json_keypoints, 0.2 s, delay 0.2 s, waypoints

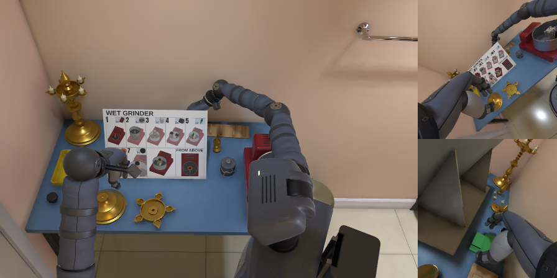R 553 -571 70, -5 17 -98, 92 39 2, 65, tips 15 7 124, 24 87 126, 6 87 125, -10 40 66, -22 39 60. L 486 22 457, 0 0 -100, -28 96 0, 20, tips 15 -30 124, 24 -65 125, 6 -65 125, -10 -41 66, -22 -39 59. Base. Camera 59 448 1254, 26 -62 -75, -91 -41 3
{"right": {"points": [559.0, -591.9, 187.6, 513.9, -587.8, 68.7, 591.9, -554.7, 70.4], "thumb": [15.1, 7.0, 124.4], "index": [23.7, 86.9, 125.5], "middle": [6.1, 86.8, 125.3], "ring": [-10.1, 40.0, 65.7], "little": [-21.6, 39.0, 59.8]}, "left": {"points": [485.7, 21.5, 576.8, 480.2, 41.1, 456.8, 491.3, 2.6, 456.7], "thumb": [15.3, -29.7, 123.9], "index": [23.9, -64.8, 125.3], "middle": [6.1, -64.7, 124.9], "ring": [-9.7, -40.6, 66.1], "little": [-21.6, -39.4, 59.2]}, "base": [0.0, 0.0, 0.000]}

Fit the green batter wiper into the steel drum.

{"right": {"points": [559.1, -591.1, 177.4, 514.0, -587.4, 58.5, 592.2, -554.3, 60.1], "thumb": [15.3, 7.1, 124.2], "index": [23.7, 86.8, 125.6], "middle": [6.2, 86.6, 125.3], "ring": [-10.1, 39.9, 66.0], "little": [-21.2, 39.0, 60.0]}, "left": {"points": [484.9, 21.5, 577.2, 479.4, 41.4, 457.3, 490.4, 2.5, 457.1], "thumb": [15.4, -29.6, 123.9], "middle": [6.2, -64.9, 125.2], "ring": [-9.7, -40.6, 66.2], "little": [-21.3, -39.5, 58.5]}, "base": [0.0, 0.0, 0.001]}
